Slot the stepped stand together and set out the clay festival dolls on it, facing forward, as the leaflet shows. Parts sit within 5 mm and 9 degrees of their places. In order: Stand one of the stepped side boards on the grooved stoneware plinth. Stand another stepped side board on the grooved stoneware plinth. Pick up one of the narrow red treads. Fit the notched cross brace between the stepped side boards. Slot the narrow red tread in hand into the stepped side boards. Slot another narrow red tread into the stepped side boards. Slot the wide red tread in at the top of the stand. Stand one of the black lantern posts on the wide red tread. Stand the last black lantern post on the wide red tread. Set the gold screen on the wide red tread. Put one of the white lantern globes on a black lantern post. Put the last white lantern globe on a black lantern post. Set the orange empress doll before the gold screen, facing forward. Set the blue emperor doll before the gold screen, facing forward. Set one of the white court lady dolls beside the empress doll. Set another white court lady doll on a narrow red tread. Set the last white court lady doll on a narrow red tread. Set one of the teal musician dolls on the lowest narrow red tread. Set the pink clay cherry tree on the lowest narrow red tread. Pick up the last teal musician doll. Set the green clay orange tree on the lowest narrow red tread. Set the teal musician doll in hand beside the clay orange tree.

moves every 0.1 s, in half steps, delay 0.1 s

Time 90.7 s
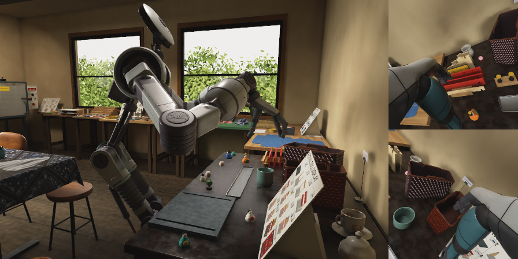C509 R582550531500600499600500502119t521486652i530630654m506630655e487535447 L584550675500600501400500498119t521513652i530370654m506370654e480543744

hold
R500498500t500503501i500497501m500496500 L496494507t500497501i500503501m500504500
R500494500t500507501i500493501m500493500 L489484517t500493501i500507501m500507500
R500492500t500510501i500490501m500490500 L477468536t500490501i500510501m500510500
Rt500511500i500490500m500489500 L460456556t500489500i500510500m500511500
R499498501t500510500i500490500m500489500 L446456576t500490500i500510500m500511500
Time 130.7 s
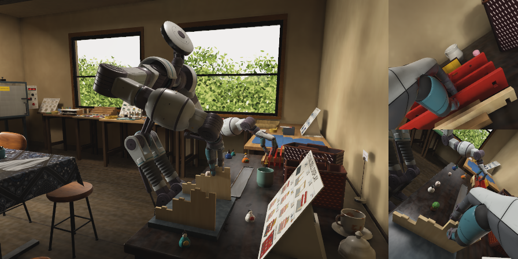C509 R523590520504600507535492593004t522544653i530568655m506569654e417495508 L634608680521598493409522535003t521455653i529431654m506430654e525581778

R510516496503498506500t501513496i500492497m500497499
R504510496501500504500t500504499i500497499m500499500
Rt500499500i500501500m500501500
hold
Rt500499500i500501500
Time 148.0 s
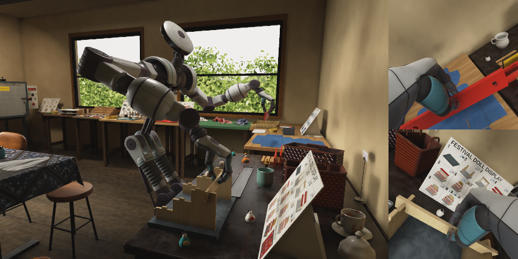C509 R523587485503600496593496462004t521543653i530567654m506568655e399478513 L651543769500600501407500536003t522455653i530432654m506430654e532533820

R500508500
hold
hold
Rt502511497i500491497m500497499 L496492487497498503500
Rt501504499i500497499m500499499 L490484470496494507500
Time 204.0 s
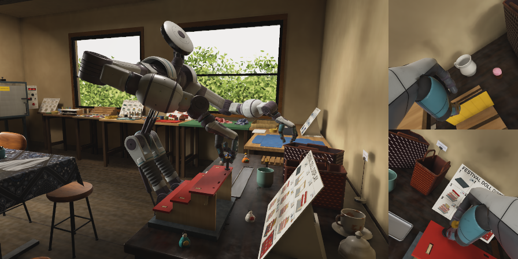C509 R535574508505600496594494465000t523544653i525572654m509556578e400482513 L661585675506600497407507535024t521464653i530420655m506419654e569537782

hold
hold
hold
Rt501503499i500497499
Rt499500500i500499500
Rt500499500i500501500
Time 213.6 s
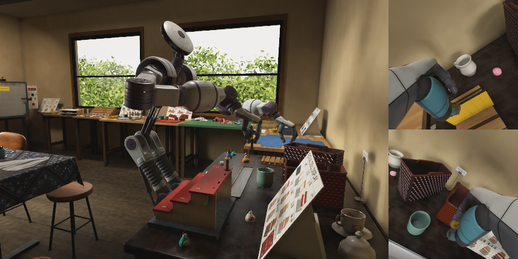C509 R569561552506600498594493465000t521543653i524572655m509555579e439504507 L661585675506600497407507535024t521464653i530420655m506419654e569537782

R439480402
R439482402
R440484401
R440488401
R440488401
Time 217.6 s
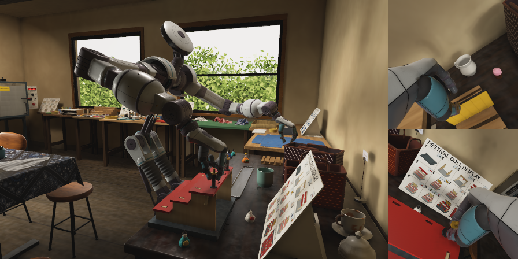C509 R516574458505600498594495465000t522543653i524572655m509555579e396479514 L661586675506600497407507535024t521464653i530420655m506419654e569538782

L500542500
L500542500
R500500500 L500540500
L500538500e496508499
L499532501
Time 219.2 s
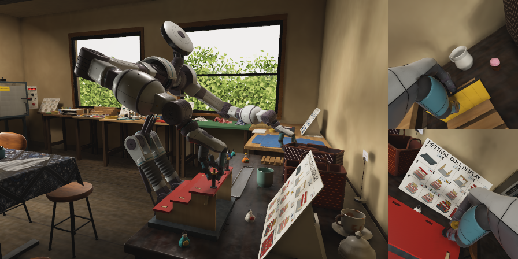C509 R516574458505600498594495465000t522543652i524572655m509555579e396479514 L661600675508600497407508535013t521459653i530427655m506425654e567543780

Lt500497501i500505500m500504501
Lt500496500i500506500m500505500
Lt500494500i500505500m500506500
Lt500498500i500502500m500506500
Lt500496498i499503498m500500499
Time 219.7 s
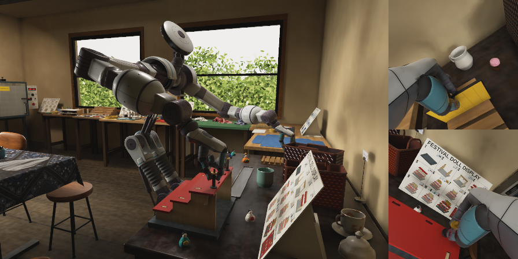C509 R516574458505600498594495465000t522543652i524572655m509555579e396479514 L661600675508600497407508535002t521455654i530433656m506432655e567543780

Lt501492497i499505497m500500498
Lt501490496i499506497
Lt501491497i500506498m500502499
Rt500504499i500496499 L500498500t501492498
Rt500501500i500499500 L500488500
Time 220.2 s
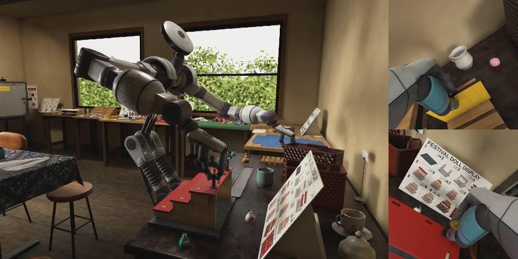C509 R516574458505600498594495465000t522543652i524572655m509555579e396479514 L661600675508600497407508535001t521454653i530433655m506432654e567543780

Rt500499500i500501500 L500476500
L501466501
Rt500499500i500501500 L499462499
Rt500499500i500501500 L488448483
Rt500497500i499503500 L475436462
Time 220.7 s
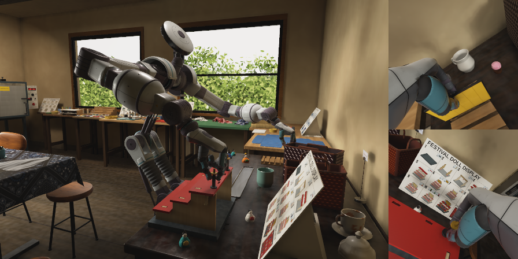C509 R516574458505600498594495465002t521542653i524573655m509555579e396479514 L661593675508600497407508535001t521454653i530433655m506432654e568540781

Rt500493500i499507500m500500502 L461430443e521488476
Ri499508500m500497505 L451434430e525490466
Rm500499509 L446438423e526496456
R500498500t500499500i500501500m500500505 L446442420e527500449
R500486500t500497500i499503500m500500503 L446442420
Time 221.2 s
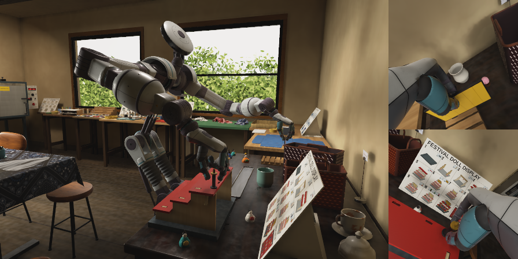C509 R516575458505600498594495465012t521535653i523582655m509553586e396479514 L650576659508600497407508535001t521454653i530434655m506432654e574539772

R500470500t500496501i499504500m500500503 L446442420
R501446501e486496506 L445444419
R506426506m500500503 L444446420
R517414520500500503500t500499500m500500503 L444448420
R529420539503500506500 L442450419e527492420
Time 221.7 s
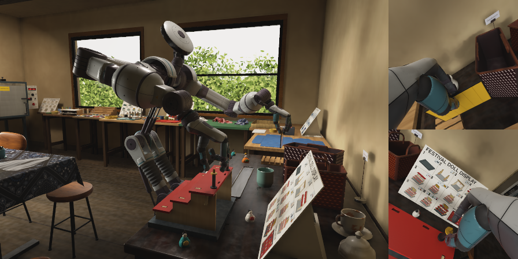C509 R517562459505600498593494465018t521531654i522586655m509554590e392477516 L636561638508600497407508535001t521454653i530434655m506432654e580539755

R542442554503500506500m500501502 L443452417e526488416
R548470560502500507500 L445452416e523488413
R539498546 L443452415e518488409
R522516527501500504500 L441454415e515486406
R506516508501500501500 L441456415e511484405
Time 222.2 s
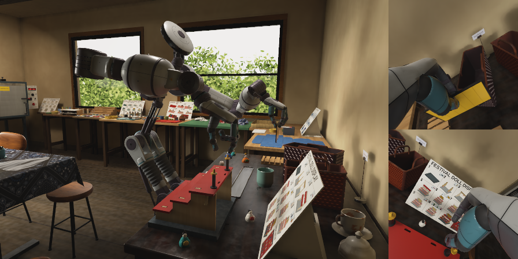C509 R527553472500600499594500465019t521531653i522586655m509554592e395478514 L620548614508600497407508535001t521454653i530434655m506432654e586536732

L441458415e508484402
R500500500 L441460415e504482401
L439462413e500480400
L439464413e497474402
L439468413e507444412
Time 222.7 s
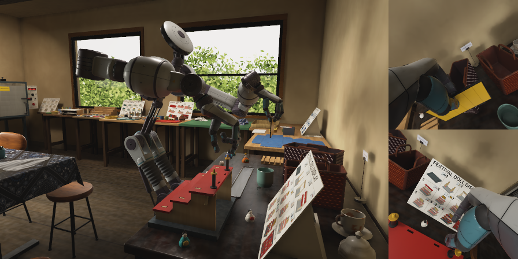C509 R527554473500600500594500465019t521531653i522586655m509554592e396478514 L607539593507600497407508535001t521454653i530434655m506432654e587531707

L438472412e517410422
L438474412e517390425
L438482412e506396422
L438490412e494408419
L439504413499500501500e483434420
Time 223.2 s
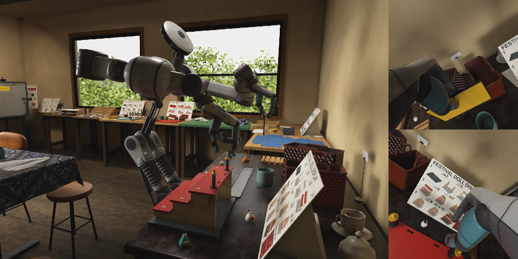C509 R527554473500600500594500465019t521531653i522586655m509554592e396479514 L591533570508600498407508535001t521454653i530434655m506432654e590506686

L445516419e473470421
L458520440
L473516462
L488508483
hold
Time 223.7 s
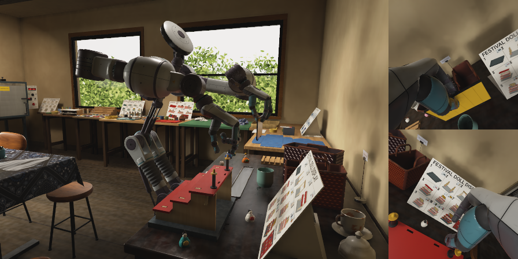C509 R527554472500600500594500465019t521531653i522586655m509554592e396479514 L580536553507600498407507535001t521454653i530434655m506432654e585503672

hold
hold
hold
hold
hold
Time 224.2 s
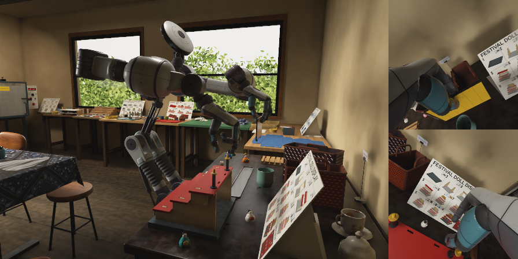C509 R527554472500600500594500465019t521531653i522586655m509554592e396478514 L580536553507600497407508535001t521454653i530434655m506432654e585504672

B499497500
B498493500
B496488500
B495484500
B494481500
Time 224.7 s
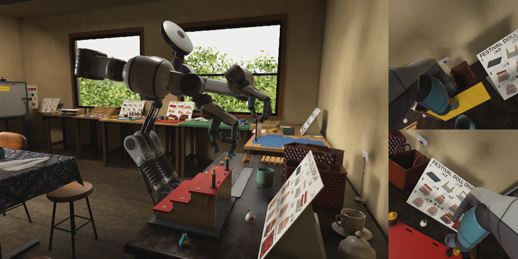C509 R525554470500600500594500465019t521531653i522586655m509554592e393479511 L578536551507600497407507535001t521454653i530434655m506432654e582504669

B494478500
B493474500
B491471500
B490469500
B490466500
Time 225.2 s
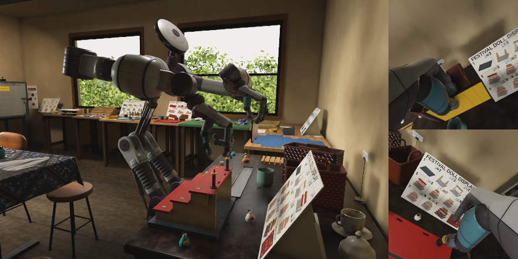C509 R517554459500600500594500465019t521531653i522586655m509554592e384479499 L570536540507600497407507535001t521454653i530434655m506432654e573504658

B489464500
B489462500
B488461500
B488460500
B488460500
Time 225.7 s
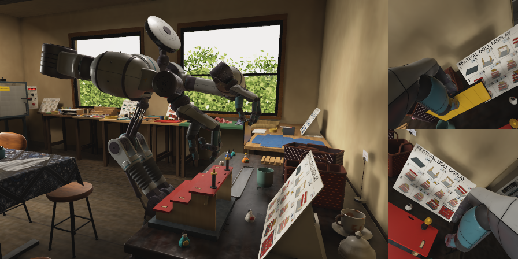C509 R505554443500600500594500465019t521531653i522586655m509554592e372478483 L558536524507600497407508535001t521454653i530434655m506432654e561504641

B488460500
B488460500
B488461500
B489462500
B489463500
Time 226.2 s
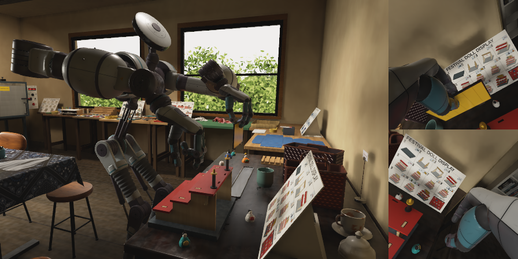C509 R491554426500600500594500465019t521531653i522586655m509554592e359478466 L544536506507600497407508535001t521454653i530434655m506432654e548504624

B490465500
B490467501
B491470500
B492473500
B493476500
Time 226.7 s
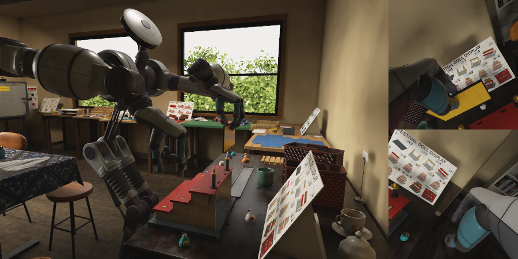C509 R481554411500600500594500465019t521531653i522586655m509554592e349478452 L533536492507600497407508535001t521454653i530434655m506432654e537504610

B494479500
B495483500
B496487500
B497491500
B498494500
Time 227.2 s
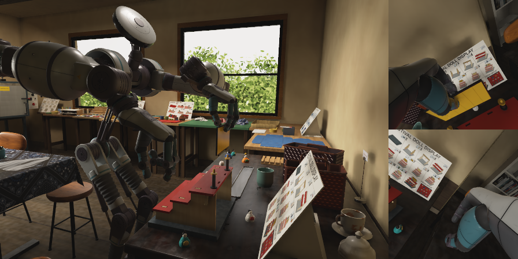C509 R475554403500600500594500465019t521531653i522586655m509554592e343478445 L527536484507600497407508535001t521454653i530434655m506432654e532504603

hold
hold
hold
L514494497
L530488490
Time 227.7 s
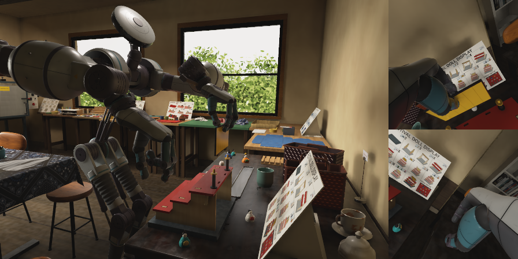C509 R474554403500600500594500465019t521531653i522586655m509554592e343479444 L528536483507600497407508535001t521454653i530434655m506432654e532503603

L553492482
L565510479
L538546492e502516507
L497580509e500538514
L465592519e497552517
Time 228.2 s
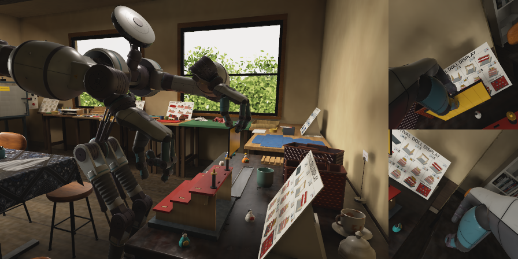C509 R474554403500600500594500465019t521531653i522586655m509554592e343479444 L538541481507600498407507535001t521454653i530434655m506432654e532506604

L454580522e495550514
L458560518e494538509
L472538512500498500500e496524504
L487518504
L496506501
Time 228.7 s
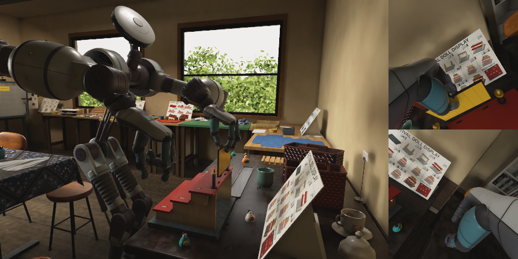C509 R474554403500600500594500465019t521531653i522586655m509554592e343479444 L529557485507600497406508534001t521454653i530434655m506432654e531515606

hold
hold
L497506500
L496512499500498500500
L496516499501496501500
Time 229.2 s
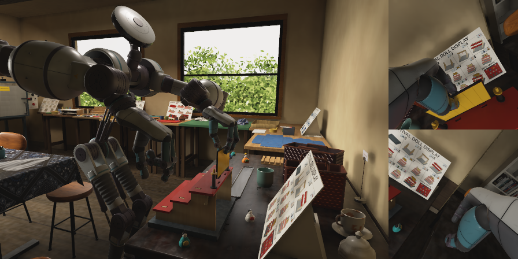C509 R474554403500600500594500465019t521531653i522586655m509554592e343479444 L528558485507600497406508534001t521454653i530434655m506432654e530516606

L496514499501494501500
hold
hold
L501500501
hold
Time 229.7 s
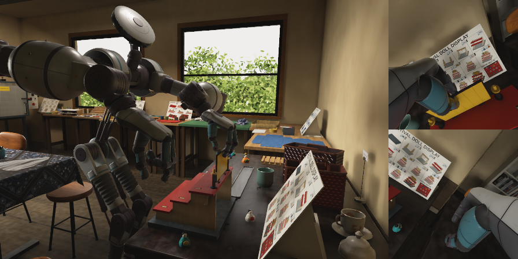C509 R474554403500600500594500465019t521531653i522586655m509554592e343479444 L528561485507600498405507531001t521454653i530434655m506432654e529517605

hold
hold
L500502500
L501504499
L503504500
L503504500
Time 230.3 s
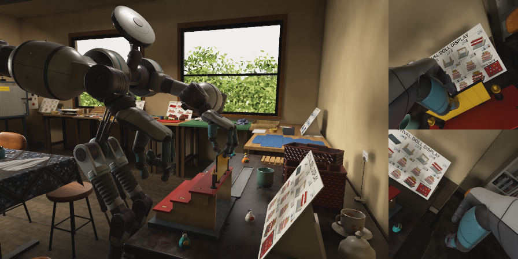C509 R474554403500600500594500465019t521531653i522586655m509554592e343479444 L528561485507600498405507531001t521454653i530434655m506432654e529517605

L501504501
L501504501
L500504500
L500506500
L500506500
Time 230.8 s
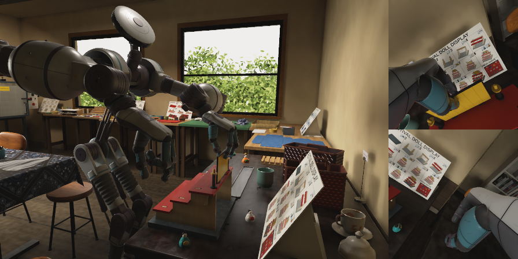C509 R474554403500600500594500465019t521531653i522586655m509554592e343479444 L528563485507600498405507531001t521454653i530434655m506432654e529518605

hold
hold
hold
L499502499499500499500
L497506500t500494498i500505498m500501499
Lt500498500i500502500m500501500
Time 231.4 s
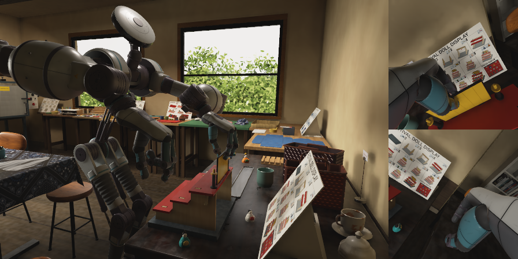C509 R474554403500600500594500465019t521531653i522586655m509554592e343479444 L528564485507600498405508531001t521454653i530434655m506432654e529519605

L500502500501500499500t500501500i500499500m500499500
hold
Lt500501500i500499500m500499500
Li500499500m500499500
Lt500503500i500497500m500497500
Lt500506500i500491500m500493500
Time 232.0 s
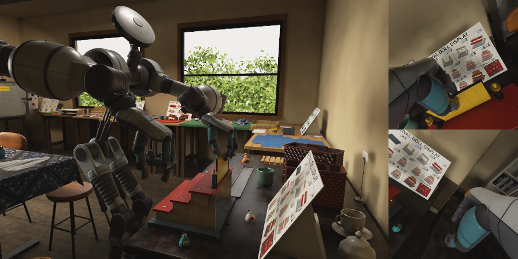C509 R474554403500600500594500465019t521531653i522586655m509554592e343479444 L528564485508600498405508531005t521456654i530432655m506430654e529518605

Lt500508500i500490500m500491500
Lt500505500i500492500
hold
hold
L500498500
